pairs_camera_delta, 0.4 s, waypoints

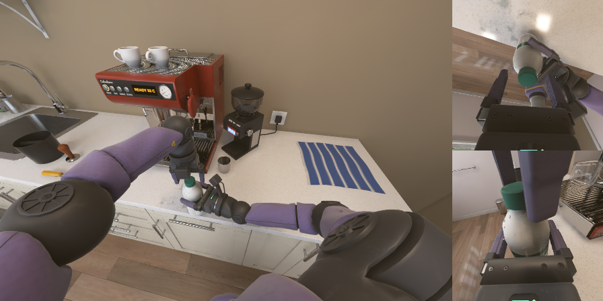R -117 138 502, -91 -25 34, 41 -61 68, 63. L -110 88 454, -1 75 66, 100 0 1, 65. Camera 543, 0 -75 -67

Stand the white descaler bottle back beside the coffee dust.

R: position x=+0 y=-2 z=+0 rotation rx=-0.1 ry=+0.0 rz=+0.0 grip=-6 | L: position x=-13 y=-27 z=-54 rotation rx=-0.1 ry=-4.1 rz=-3.5 grip=+3
